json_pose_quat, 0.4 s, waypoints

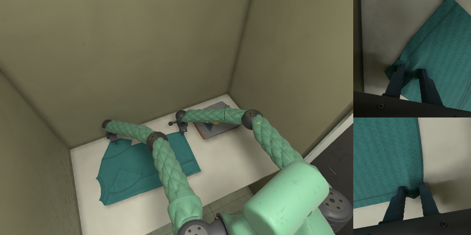R 906 95 15, 0 0 -100, 99 12 0, 25. L 947 604 16, 0 0 -100, -99 -12 0, 27. Base. Camera 3 315 1404, 60 -12 -79, -23 -97 -2
{"right": {"position": [0.906, 0.095, 0.015], "rotation": [0.001, -0.663, -0.749, -0.002], "gripper": 0.025}, "left": {"position": [0.947, 0.604, 0.016], "rotation": [0.001, -0.749, 0.663, 0.000], "gripper": 0.027}, "base": [0.000, 0.000, 0.000]}

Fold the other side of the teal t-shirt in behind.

{"right": {"position": [0.903, 0.095, 0.014], "rotation": [-0.003, -0.663, -0.749, -0.001], "gripper": 0.015}, "left": {"position": [0.945, 0.605, 0.015], "rotation": [-0.001, -0.749, 0.663, 0.000], "gripper": 0.017}}
